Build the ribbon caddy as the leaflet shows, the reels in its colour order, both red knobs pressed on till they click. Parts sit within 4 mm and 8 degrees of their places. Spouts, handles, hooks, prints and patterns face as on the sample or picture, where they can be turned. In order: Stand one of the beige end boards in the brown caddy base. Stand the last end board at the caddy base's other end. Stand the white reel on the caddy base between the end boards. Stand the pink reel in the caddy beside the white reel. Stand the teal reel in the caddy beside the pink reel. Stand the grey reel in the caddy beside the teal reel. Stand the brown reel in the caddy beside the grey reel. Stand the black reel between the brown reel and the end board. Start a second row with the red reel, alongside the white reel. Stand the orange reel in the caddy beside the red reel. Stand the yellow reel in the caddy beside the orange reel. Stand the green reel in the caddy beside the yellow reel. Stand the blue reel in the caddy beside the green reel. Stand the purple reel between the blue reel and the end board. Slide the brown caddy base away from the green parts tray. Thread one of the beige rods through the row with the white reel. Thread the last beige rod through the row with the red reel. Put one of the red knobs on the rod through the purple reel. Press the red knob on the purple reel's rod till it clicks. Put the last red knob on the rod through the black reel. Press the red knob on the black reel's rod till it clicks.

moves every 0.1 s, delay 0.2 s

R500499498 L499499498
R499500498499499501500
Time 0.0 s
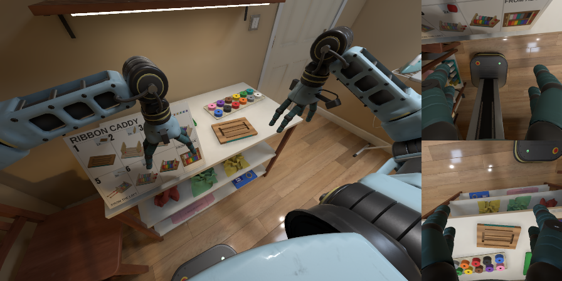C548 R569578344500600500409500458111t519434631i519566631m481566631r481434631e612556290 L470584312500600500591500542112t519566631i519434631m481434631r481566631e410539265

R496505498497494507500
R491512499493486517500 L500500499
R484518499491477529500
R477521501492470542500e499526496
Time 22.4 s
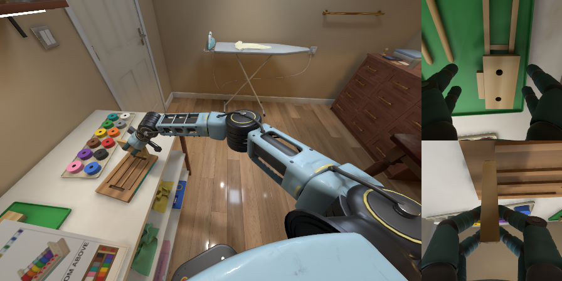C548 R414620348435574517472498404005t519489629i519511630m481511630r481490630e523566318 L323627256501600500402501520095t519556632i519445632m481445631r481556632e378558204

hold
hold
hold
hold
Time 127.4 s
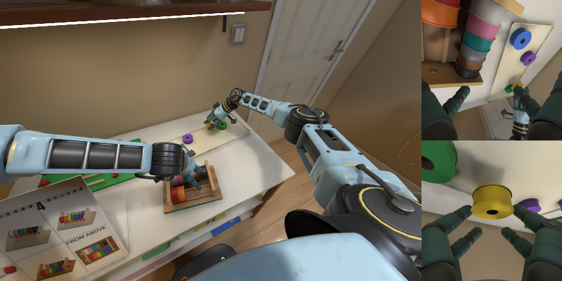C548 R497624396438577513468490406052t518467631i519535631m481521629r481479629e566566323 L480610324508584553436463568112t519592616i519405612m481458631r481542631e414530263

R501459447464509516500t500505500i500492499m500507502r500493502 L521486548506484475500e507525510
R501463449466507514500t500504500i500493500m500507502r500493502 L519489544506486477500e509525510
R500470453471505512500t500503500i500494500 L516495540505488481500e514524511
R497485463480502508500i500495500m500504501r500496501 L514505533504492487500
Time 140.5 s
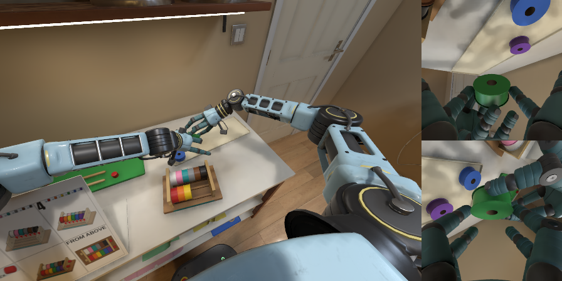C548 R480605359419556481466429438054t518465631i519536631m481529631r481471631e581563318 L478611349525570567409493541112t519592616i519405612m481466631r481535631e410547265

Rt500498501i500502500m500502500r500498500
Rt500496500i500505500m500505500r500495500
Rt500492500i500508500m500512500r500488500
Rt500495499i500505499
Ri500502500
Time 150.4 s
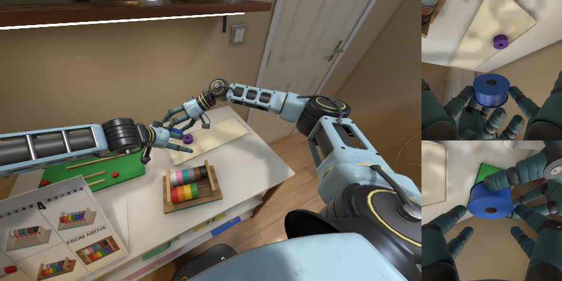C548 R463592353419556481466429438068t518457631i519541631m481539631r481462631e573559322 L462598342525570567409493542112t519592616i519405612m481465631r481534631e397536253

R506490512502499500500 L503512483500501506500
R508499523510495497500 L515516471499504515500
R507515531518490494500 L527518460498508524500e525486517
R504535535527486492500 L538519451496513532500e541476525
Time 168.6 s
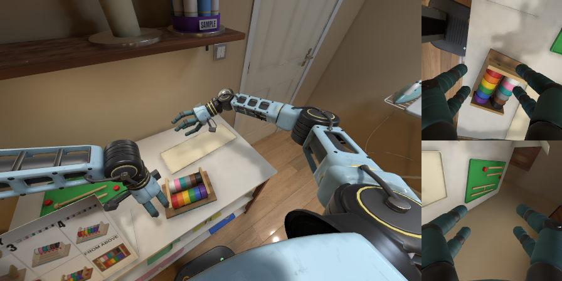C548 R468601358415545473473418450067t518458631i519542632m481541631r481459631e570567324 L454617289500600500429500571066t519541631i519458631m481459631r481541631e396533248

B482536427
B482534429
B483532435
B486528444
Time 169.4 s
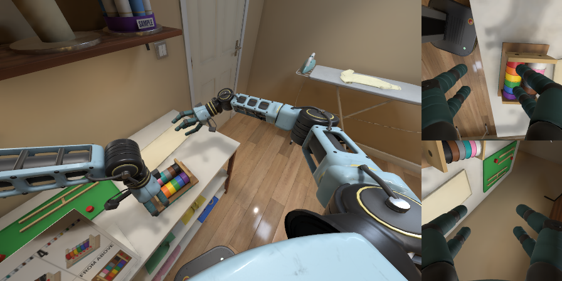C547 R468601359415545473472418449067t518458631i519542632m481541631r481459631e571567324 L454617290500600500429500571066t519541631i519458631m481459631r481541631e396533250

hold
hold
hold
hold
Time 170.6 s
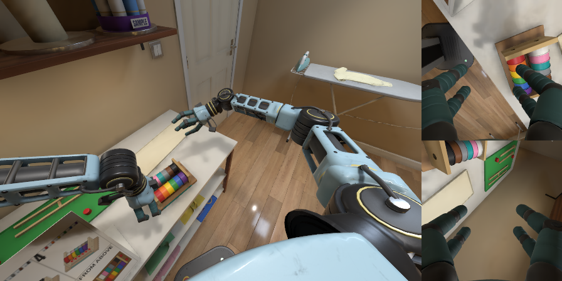C548 R468601359415545473473418450067t518458631i519542632m481541631r481459631e572567321 L450620289495600506467492594066t519541631i519458631m481459631r481541631e394534248

L482512497504548506500e490501486
L482512498503548505500e489503485
L482512499502549505500e487508483
L482512500502549505500e485514481
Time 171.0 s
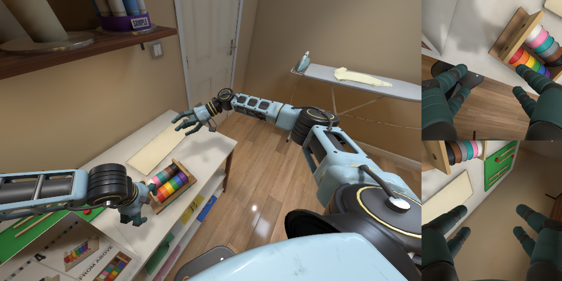C548 R468601359415545473473418450067t518458631i519542632m481541631r481459631e572567322 L444624288494599515525487596066t519541631i519458631m481459631r481541631e390534243

L482513502501549505500e484522481
L482513504500549505500e487520484
L482513505499549505500e491517488
L482513506498549504500e493516490
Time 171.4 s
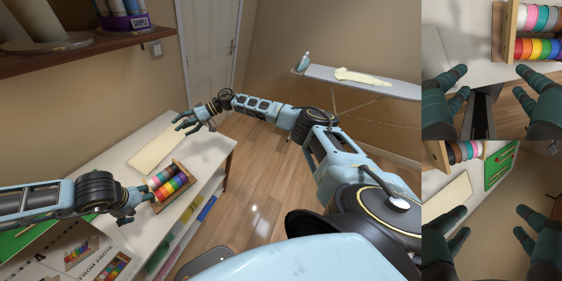C548 R468601359415545473473418450067t518458631i519542632m481541631r481459631e572567322 L437629288499598518575489565066t519541631i519458631m481459631r481541631e385539237

L482513508497549505500
L482514509497549505500
L483514511496549505500
L483513512495548505500
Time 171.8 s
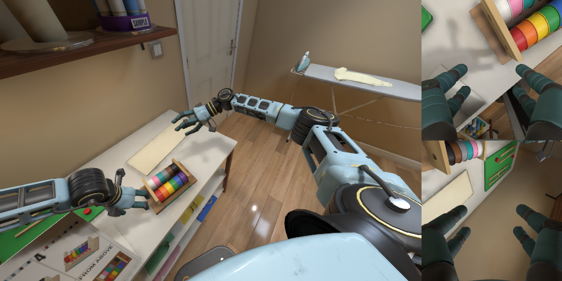C548 R468601359415545473473418450067t518458631i519542632m481541631r481459631e572567322 L431634291504599514599495512066t519541631i519458631m481459631r481541631e383544233

L484513512494546505500
L485514512494544505500
L488519511495537505500
L490525508497529504500e511509520
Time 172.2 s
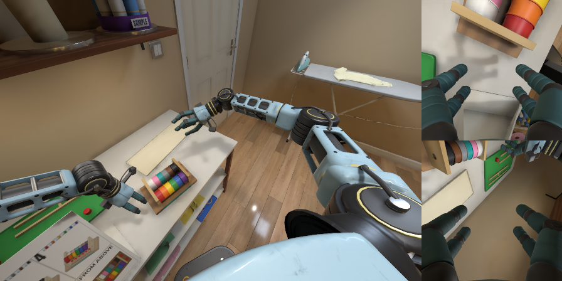C548 R468601359415545473472418450067t518458631i519542632m481541631r481459631e572567322 L425639295504600505590499456066t519541631i519458631m481459631r481541631e384546237

L495532505498518503500e509517517
L497537502e506526510
L500539500e505530507
L500539499e506526507
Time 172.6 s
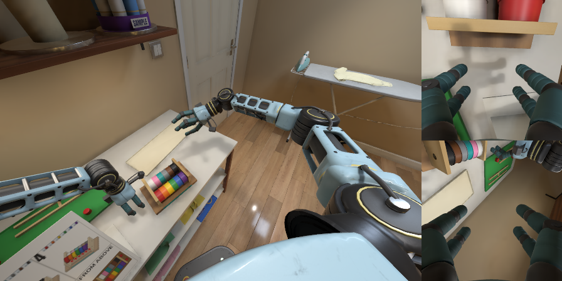C548 R468601359415545473472418450067t518458631i519542632m481541631r481459631e572567321 L422648298500600499571499430066t519541631i519458631m481459631r481541631e387550243

L500532499501500500500
L500525499
L500515499
hold
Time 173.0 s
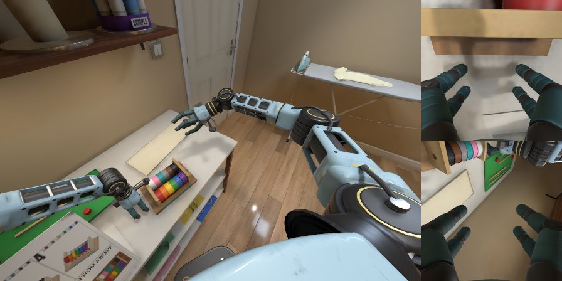C548 R469601359415545473472418450067t518458631i519542632m481541631r481459631e572567321 L422661298500600499571499429066t519541631i519458631m481459631r481541631e390559246

hold
hold
hold
L503499502
L507499505
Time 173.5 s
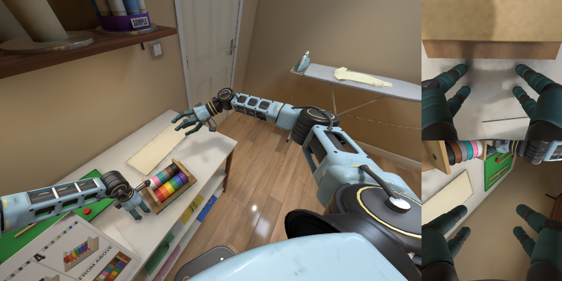C548 R469601359415545473473418450067t518458631i519542632m481541631r481459631e572567322 L422664298500600500571500429066t519541631i519458631m481459631r481541631e390561247

L510499508
L513499510
L516499514
L521499518
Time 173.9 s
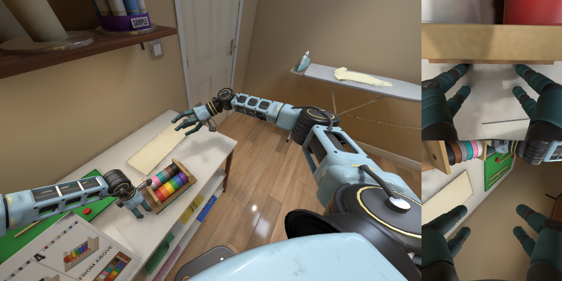C548 R469601359415545473473418450067t518458631i519542632m481541631r481459631e572567322 L423664300500600499571500429066t519541631i519458631m481459631r481541631e392561248

L523499521
L524499521
L524499521i500501500
L523499521
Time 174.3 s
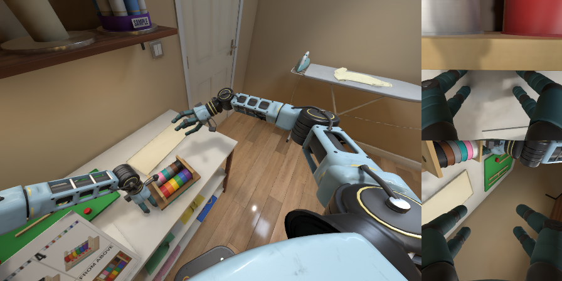C548 R469601359415545473472418450067t518458631i519542632m481541631r481459631e572567322 L429664305500600499571500429066t519541631i519459631m481459631r481541631e396563254

L523499521
L523499521
L523499521
L523499521
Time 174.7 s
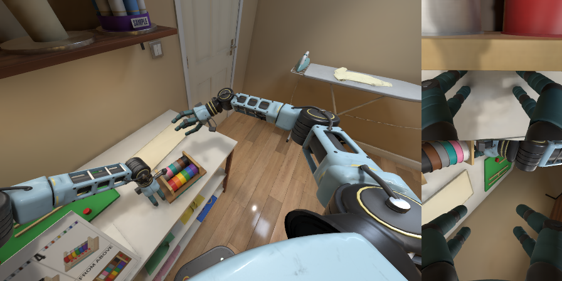C548 R469601359415545473472418449067t518458631i519542632m481541631r481459631e572567322 L436664313500600499571500429066t519541631i519459631m481459631r481541631e403566259

L523499520
L523499520
L521499518
L518499515
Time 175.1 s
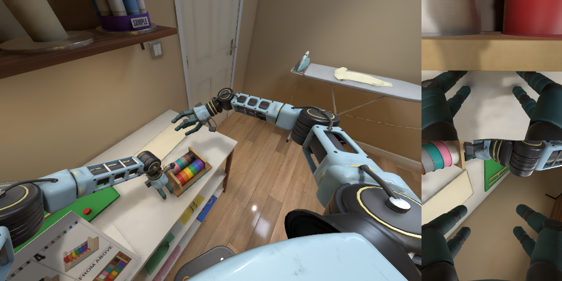C548 R469601359415545473472418450067t518458631i519542632m481541631r481459631e572567322 L444664320500600499571500429066t519541631i519459631m481459631r481541631e411568264

L511499510
hold
hold
hold
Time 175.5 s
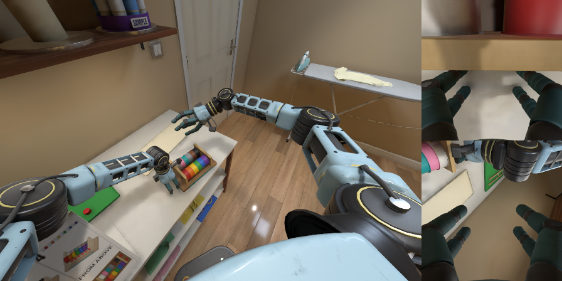C548 R468601359415545473473418450067t518458631i519542632m481541631r481459631e572567321 L450664325500600499571500429066t519541631i519459631m481459631r481541631e418570267

hold
hold
L500499498t500499500i500502500m500501500r500499500
L496494495t500488500i500512500m500512500r500488500
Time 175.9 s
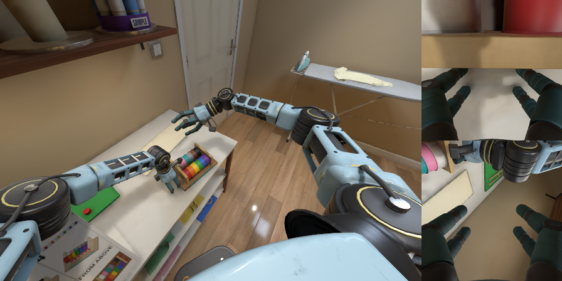C548 R468601359415545473473418450067t518458631i519542632m481541631r481459631e572567321 L450664326500600499571500429066t519541631i519459631m481459631r481541631e419571267

L493486492
L492471492t500488500i500512500m500512500r500488500
L493458493t500488500i500512500m500512500r500488500
L490450492500495500500t500497499i500504499m500504499r500496499
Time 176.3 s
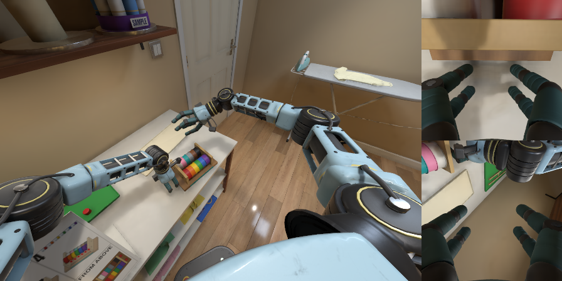C548 R468601359415545473473418450067t518458631i519542632m481541631r481459631e572567321 L449661325500600500571500429047t519531631i519468631m481468631r481532631e416569267

L483451489500488499500t500493498i500511497m500511497r500489497e474467488
L467463481499475499500t500499500i500502500m500501500r500498500
L453478473498463498500t500495500i500507499m500507499r500493499
L442488468498455498500t500499501i500500501m500501501r500499501
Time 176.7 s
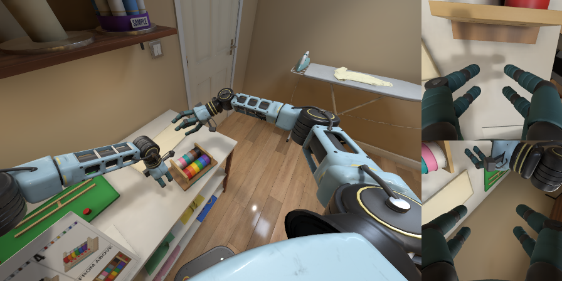C548 R468601359415545473473418450067t518458631i519542632m481541631r481459631e572567321 L444645322500600501576500435030t519523630i519477630m481477630r481523630e408559264

L439493466498451498500t500498500i500504500m500504500r500496500
L439495466498450498500t500501501i500499501m500498501r500502501
L439496466498450498500t500500501m500499501r500501501
L439498466498451499500
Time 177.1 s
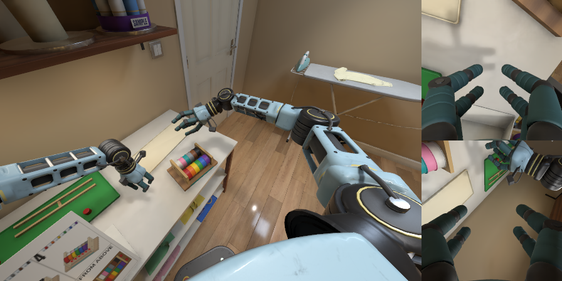C548 R469601359415545473473418450067t518458631i519542632m481541631r481459631e572567321 L426640312503600500598498483024t519521631i519480630m481480630r481519630e394553252

L440499466498451499500e478495458
L440501466498451500500
L440502466498451500500t500500499
L440503466498452500500
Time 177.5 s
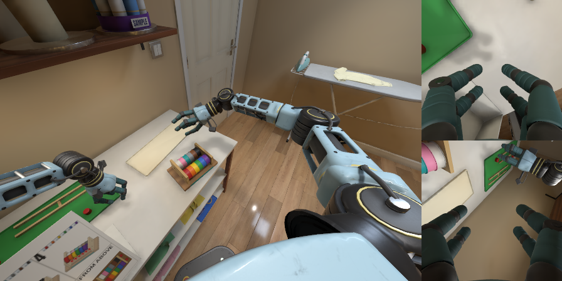C548 R469601359415545473473418450067t518458631i519542632m481541631r481459631e572567322 L404640300505600501591496542026t519521632i519479631m481479631r481521631e383551235

L440504466498452500500
L440506467498452501500
L441507467498452502500
L441509467498451502500
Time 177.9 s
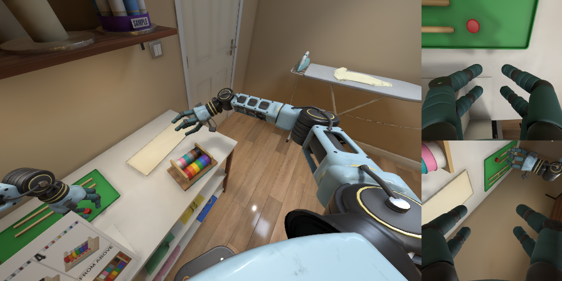C548 R469601359415545473473418450067t518458631i519542632m481541631r481459631e572567322 L383641288505600501552496586026t519521631i519479631m481479631r481521631e378551220

L441510467498451502500
L441511467498452502500
L441512467498452503500
L442513468498453503500
